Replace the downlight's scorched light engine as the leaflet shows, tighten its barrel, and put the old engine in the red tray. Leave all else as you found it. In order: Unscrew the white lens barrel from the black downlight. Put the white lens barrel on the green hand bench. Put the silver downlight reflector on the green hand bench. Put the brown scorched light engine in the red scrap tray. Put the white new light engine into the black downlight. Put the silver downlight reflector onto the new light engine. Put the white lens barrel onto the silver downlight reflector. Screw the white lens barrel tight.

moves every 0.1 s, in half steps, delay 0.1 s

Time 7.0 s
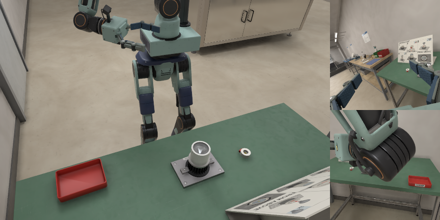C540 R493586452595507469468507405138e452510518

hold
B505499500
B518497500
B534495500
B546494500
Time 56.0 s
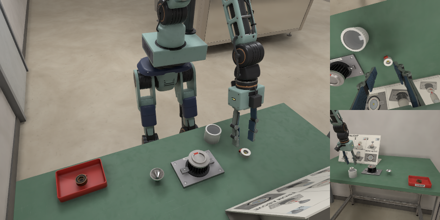C540 R573645385512595473590501544055e537513457

R507518502
R502506500
hold
hold
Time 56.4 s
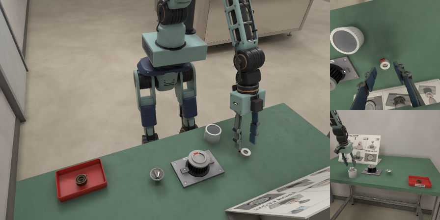C540 R574647386513595473589501545055e537514456

R501512496500500500495
R504526491500498500490
R505534488
R504530491
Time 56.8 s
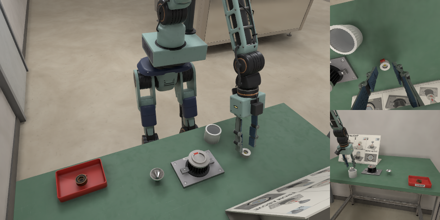C540 R575651384513595473589500546045e538516454

R503518495
hold
hold
R499500502500500500476
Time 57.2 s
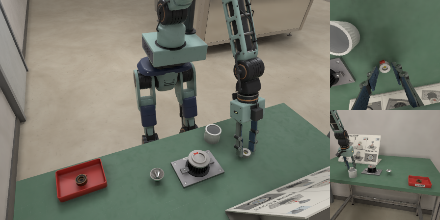C540 R575654383514595473589500546045e539519451

hold
R500500500
hold
hold
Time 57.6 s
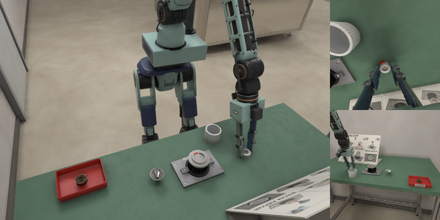C540 R575654384514595473589500546033e539519451

hold
R500486500500502500500
R495470497
R480456493500504500500
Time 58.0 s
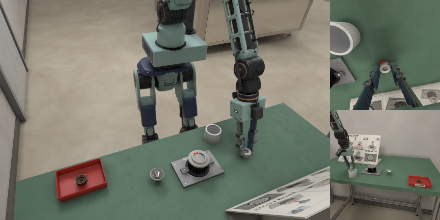C540 R575651383513595473589500545033e538518453

R462448487500508500500
R439446478500510500500
R423448472502510500500
R411454467502512500500
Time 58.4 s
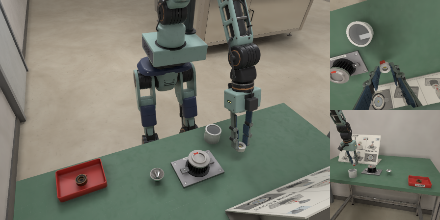C540 R565641380512595472591501540033e533513456

R406458464500512500500
R402466463498512500500
R402476465500512500500
R413492466500512500500
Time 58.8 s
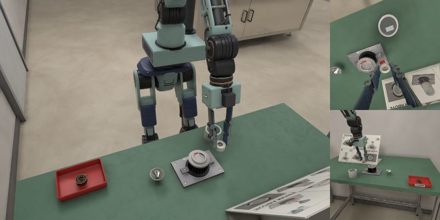C540 R542632372510595471595500531033e519509457

R429508472500510502500
R457520484499506502500
R482526494498504500500
R496518499
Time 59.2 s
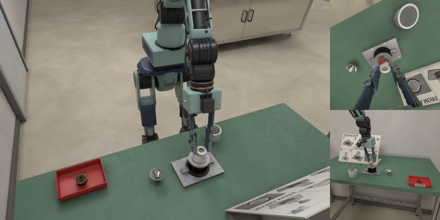C540 R531636368508595471597500526033e515511453

hold
hold
hold
R500506502
R500512502
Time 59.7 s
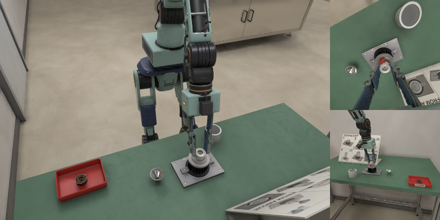C540 R531637368508595470597500526033e515511453

R500514500
R500512500
R500510500
R500510500
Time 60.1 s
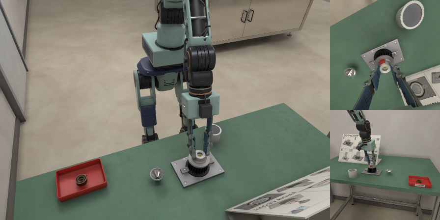C540 R531639368508595471597500526033e515512452

hold
hold
R500502500502500500514
hold
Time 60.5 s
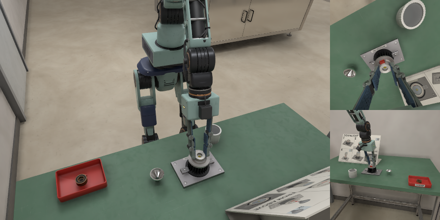C540 R531640368508595471597500526034e515513451

R500502500
hold
hold
hold
R498484499
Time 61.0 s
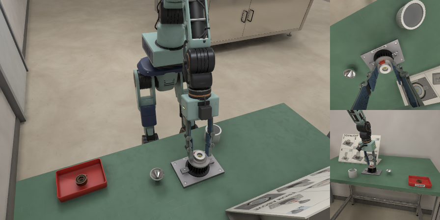C540 R531640368508595471597500526047e515513451

R491468496498502500506
R460466487496512501500
R424478478496522501510
R397494468496526499500
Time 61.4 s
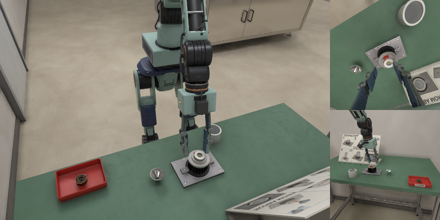C540 R523634365505595468598501517057e513511454

R390510466494528500505
R400530470494528500500
R421540474494524500500
R449542484496516499500
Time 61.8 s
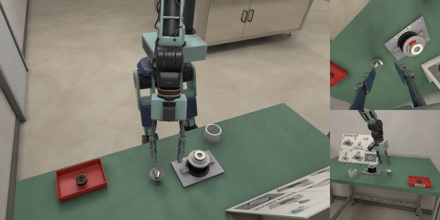C540 R504638360500594465600500500062e508513450

R476534494496510499500
R496518499
hold
hold
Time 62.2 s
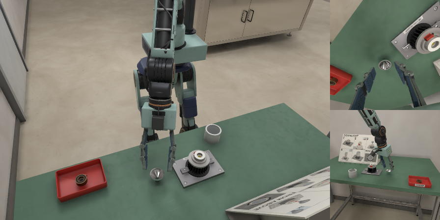C540 R499644358498593463600499493062e506517446

R501514496500500502497
R502528491500500502493
R501534487
R499528488
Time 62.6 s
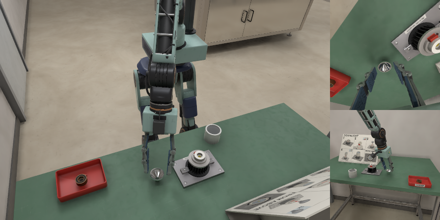C540 R499648357497593463600500493055e507520444

R499518494
R500506498
hold
R500498500500500500480
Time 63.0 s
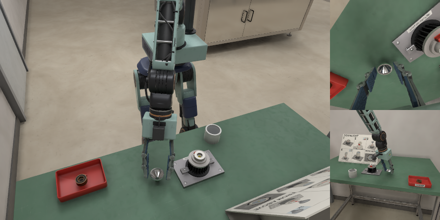C540 R499651356497593463600500493055e507523442

R500500500
hold
hold
hold
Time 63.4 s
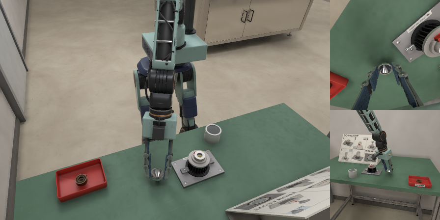C540 R499651356497593463600500493042e507523442

hold
R500484500
R502464501500498500490
R511446503500494500500
R521436509500492500500
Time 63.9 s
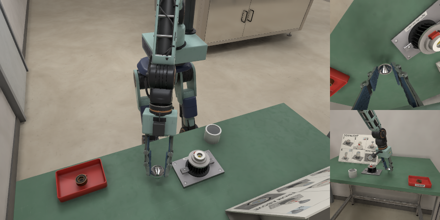C540 R500646356498593463600500494042e507520444

R543430516502488500500
R565430523502486500500
R586442530500486500500
R599458535500484500500
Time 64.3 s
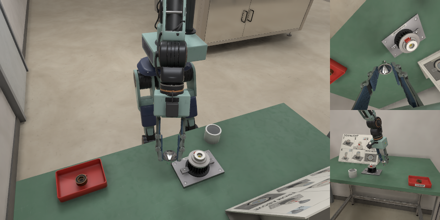C540 R510631360501593463600500503042e509512452

R599478535500484500500
R586498530502488500500
R557516521502492500500
R529524509500494500500
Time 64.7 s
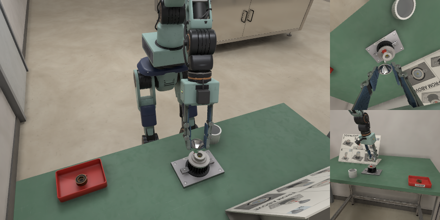C540 R530628366504593463599501513042e517507459

R509518504
hold
R500500500
hold
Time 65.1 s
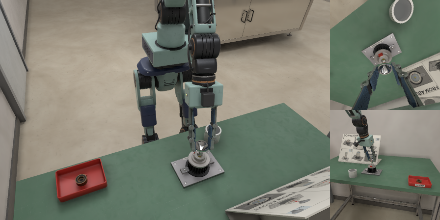C540 R532631367505593463599501515042e519508458

hold
hold
R498508500
R498514499
R500516498
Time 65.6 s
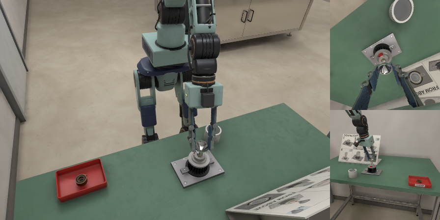C540 R532632367505593463599501515042e519508457

R500514500
R500512500
R500512500
R500508500
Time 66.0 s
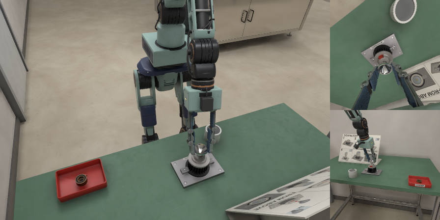C540 R532635367505593463599501515042e519509456

hold
hold
R500502500500500502515
hold
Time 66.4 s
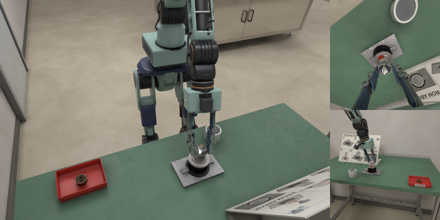C540 R532635367505593463599501515042e519510456

hold
hold
hold
hold
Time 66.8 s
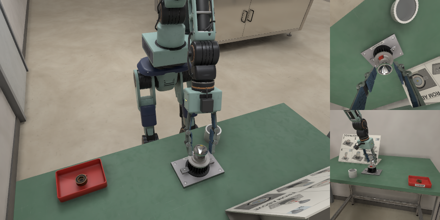C540 R532635367504593463599502515057e520510456

R500486500
R501470504500496500504
R509456518506480507500
R517454537510462516509
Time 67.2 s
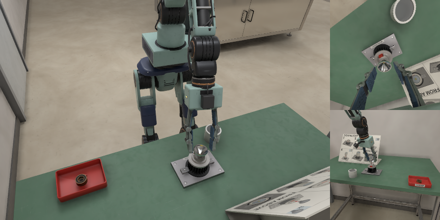C540 R532631368505593464598502518059e519508457

R531466556514446521500
R539484573518436522506
R540498579520432522500
R540510579521432519506
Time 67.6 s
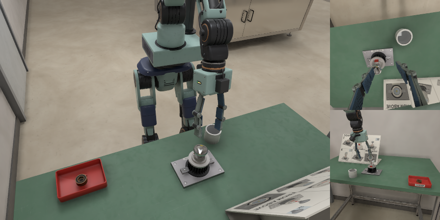C540 R540625383503597478577512563071e518503465

R540522577520430516500
R536534571520430514505
R529550557521432509500
R522558540520440507500
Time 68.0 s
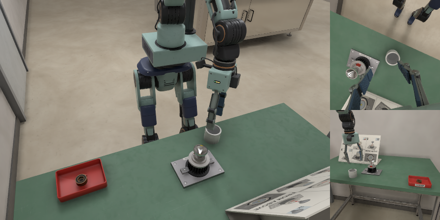C540 R547630397500600491540508591081e518503464

R511550520513458503500
R504534509508474500500
R499516504
hold
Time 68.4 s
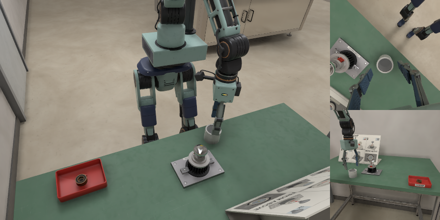C540 R549640401500600500512500599081e518509456

R500500500500500500500
R500500500
R500502500500500500497
R500512500
R500524500500500500492
